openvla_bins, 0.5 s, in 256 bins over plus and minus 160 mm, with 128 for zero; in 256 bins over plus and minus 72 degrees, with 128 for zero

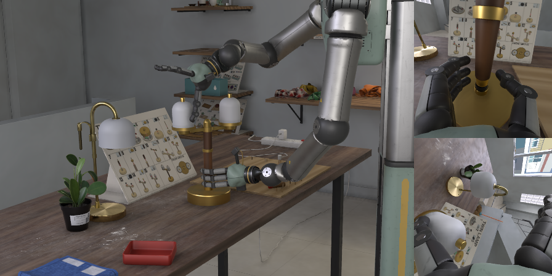R -109 -135 1960, -78 59 -22, -49 -79 -38, 126, tips 0 -103 124, 23 102 129, 0 101 129, -23 102 129. L 11 127 2105, -86 3 51, 50 -19 84, 48, tips 0 34 145, 23 -31 147, 0 -32 147, -23 -31 147. Base. Camera 653, -2 -98 -21

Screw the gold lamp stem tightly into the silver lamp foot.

114 108 222 129 157 135 255 128 128 128 128 128 128 128 128 128 128 128 128 128 128 128 128 128 128 97 128 128 128 128 128 128 128 128 128 128 128 128 128 128 128
